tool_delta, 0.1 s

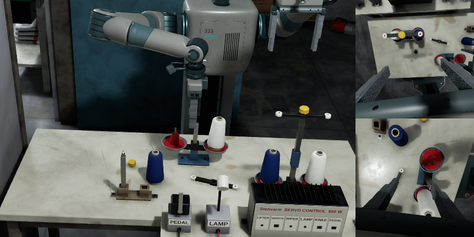R 89 946 1630, 1 100 1, 1 -1 100, 84. L 385 631 1553, 0 100 0, -100 0 -9, 128. Base. Camera 1169, 2 50 86, 100 -4 0

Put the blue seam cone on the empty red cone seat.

R557466514500501500500 B500500500
